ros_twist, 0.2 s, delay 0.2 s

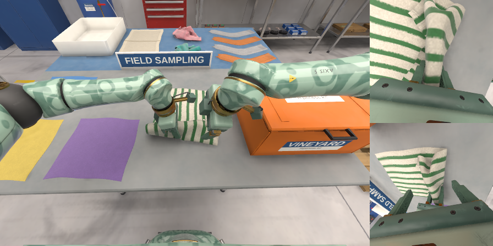R 452 -62 117, 34 24 -91, -94 0 -35, 98. L 474 27 26, 1 -25 -97, -100 -1 0, 31. Base. Head 0 52. Camera 160 0 471, 62 0 -78, 0 -100 0

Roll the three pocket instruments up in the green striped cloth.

right_twist: {linear: {x: 0.000, y: 0.000, z: 0.000}, angular: {x: 0.00, y: 0.00, z: 0.00}}
right_gripper: {position: 0.098}
left_twist: {linear: {x: 0.000, y: 0.000, z: 0.000}, angular: {x: 0.00, y: 0.01, z: 0.00}}
left_gripper: {position: 0.025}
cmd_vel: {linear: {x: 0.000, y: 0.000}, angular: {z: 0.00}}
head: {pan: 0.00, tilt: 0.00}
